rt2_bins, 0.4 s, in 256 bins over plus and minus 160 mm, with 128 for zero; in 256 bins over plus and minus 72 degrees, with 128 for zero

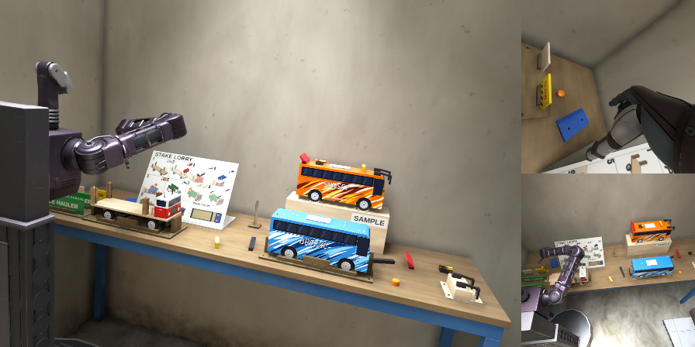R 489 4 991, 20 -9 -98, 73 68 8, 55, tips 13 -7 104, 13 85 105, 5 37 62, -8 34 56, -17 33 50. Base. Camera -965 -1005 1358, 95 25 -20, 28 -95 11

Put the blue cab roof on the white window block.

0 140 134 108 134 137 91 80 128 128 128 128 128 128 128 128 128 128 128 128 128 128 128 128 128 128
